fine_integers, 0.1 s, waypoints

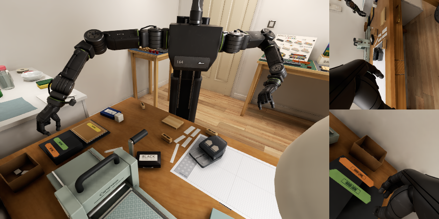R 516 -597 68, -1 0 -100, 81 -59 0, 24, tips 13 21 105, 20 58 105, 5 57 105, -8 34 55, -18 33 50. L 267 401 122, 54 20 -82, -35 94 0, 48, tips 13 2 105, 12 -81 105, 5 -37 63, -8 -34 55, -18 -33 50. Base. Camera 1005 -95 520, -85 -4 -53, -7 100 4
51583,-59688,6756,-28007,-14226,89,2365,1288,2136,10455,2003,5773,10543,535,5749,10537,-841,3390,5518,-1799,3297,5004,26709,40144,12233,-4530,24946,1400,4798,1252,203,10458,1230,-8054,10535,498,-3656,6260,-846,-3356,5544,-1801,-3306,5015,0,0,0

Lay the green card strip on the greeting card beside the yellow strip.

52750,-58567,4485,-27944,-14338,-49,2293,1300,2132,10453,2001,5721,10541,532,5743,10534,-853,3439,5455,-1776,3298,5014,26673,40137,12250,-4504,24931,1472,4800,1253,242,10456,1226,-7986,10598,498,-3704,6255,-848,-3359,5559,-1721,-3220,4936,21,3,7
